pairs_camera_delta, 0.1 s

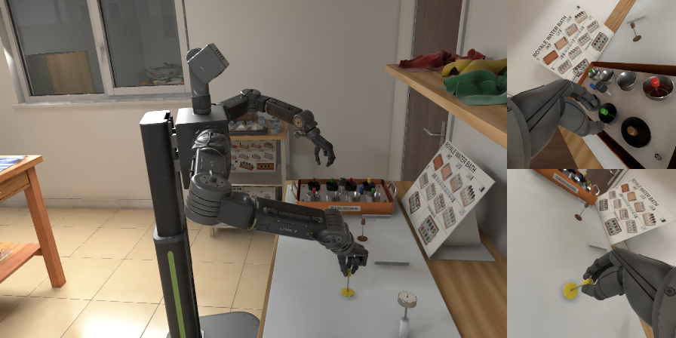R 254 272 1018, 6 93 35, 75 -27 61, 7, tips 12 29 105, 20 48 105, 5 50 105, -8 34 51, -18 34 46. L 295 -25 1598, 6 94 34, -83 -14 54, 28, tips 13 -19 105, 20 -60 106, 6 -60 106, -8 -34 55, -18 -32 49. Base. Camera 709, -6 -94 -35

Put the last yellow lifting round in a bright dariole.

R: position x=-1 y=-21 z=-3 rotation rx=+0.0 ry=+0.0 rz=+0.0 grip=-7 thumb thumb_x=+0 thumb_y=+6 thumb_z=-1 index index_x=-1 index_y=-3 index_z=-1 middle middle_x=+0 middle_y=-3 middle_z=-1 ring ring_x=+0 ring_y=+0 ring_z=+0 little little_x=+0 little_y=+0 little_z=+0 | L: position x=+12 y=-12 z=+21 rotation rx=+0.7 ry=+4.5 rz=+2.1 thumb thumb_x=+0 thumb_y=+0 thumb_z=+0 index index_x=+0 index_y=+0 index_z=+0 middle middle_x=+0 middle_y=+0 middle_z=+0 ring ring_x=+0 ring_y=+1 ring_z=+1 little little_x=+1 little_y=+0 little_z=-1 | base forward=+0 left=+0 turn_left=+0.0
